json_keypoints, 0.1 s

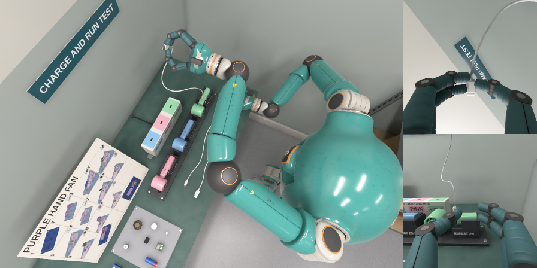R 510 -227 132, 100 0 1, 0 -100 4, 27, tips 0 -23 145, 12 22 146, -12 21 146. L 684 -99 480, 100 -2 2, 3 60 -80, 8, tips 0 16 129, 12 -7 130, -12 -11 131. Base. Camera 394 303 1012, 13 -32 -94, -92 -40 1
{"right": {"points": [389.6, -227.5, 129.9, 509.5, -203.3, 130.7, 509.7, -250.6, 132.4], "thumb": [0.0, -22.9, 145.4], "index": [11.5, 21.6, 146.4], "middle": [-11.5, 21.5, 146.4]}, "left": {"points": [564.3, -97.3, 477.6, 684.6, -91.1, 469.1, 683.8, -107.7, 491.4], "thumb": [0.0, 15.9, 129.1], "index": [11.5, -6.8, 130.0], "middle": [-11.5, -11.3, 130.7]}, "base": [0.0, 0.0, 0.000]}

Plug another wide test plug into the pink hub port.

{"right": {"points": [382.2, -271.9, 129.9, 500.8, -242.2, 130.9, 503.2, -289.4, 131.3], "thumb": [0.0, -23.0, 144.9], "index": [11.5, 21.5, 146.4], "middle": [-11.5, 21.4, 146.5]}, "left": {"points": [583.5, -93.0, 449.7, 702.5, -91.0, 431.7, 703.8, -97.7, 450.5], "thumb": [0.0, 6.6, 124.2], "index": [11.5, -0.3, 126.4], "middle": [-11.5, -2.2, 126.2]}}
